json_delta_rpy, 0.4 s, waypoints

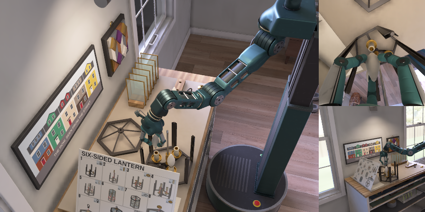R 477 458 1016, -5 0 -100, -83 -56 5, 30, tips 0 -22 152, 21 12 152, -20 12 153. Base. Camera 174 1265 2116, 23 -66 -71, -95 -30 -3

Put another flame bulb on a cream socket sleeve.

{"arm": {"position": {"x": -1.0, "y": 0.4, "z": -29.3}, "grip": 0.11, "thumb": {"thumb_x": 0.0, "thumb_y": 6.2, "thumb_z": -2.6}, "index": {"index_x": -7.1, "index_y": -4.0, "index_z": -3.1}, "middle": {"middle_x": 8.3, "middle_y": -5.2, "middle_z": -4.1}}, "base": {"forward": 0.7, "left": 0.0, "turn_left": 0.0}}
